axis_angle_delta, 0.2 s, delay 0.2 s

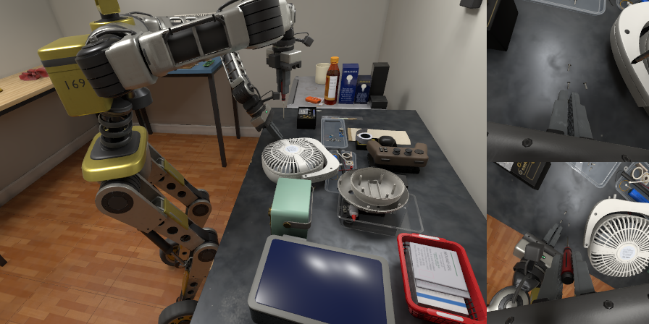R 485 1 960, 0 0 -100, 34 -94 0, 14. L 479 33 766, 51 -29 -81, -50 -87 -1, 4. Base. Camera 184 -796 1271, 15 81 -57, 97 -24 -8

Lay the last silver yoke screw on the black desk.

right position: 1.1 -3.6 -0.1; rotation: 0.00 0.00 -1.00 46.3; gripper: 0.1
left position: 0.0 0.0 -0.1; rotation: 0.47 0.88 0.04 9.7; gripper: 1.6
base: 0.0 0.0 0.0
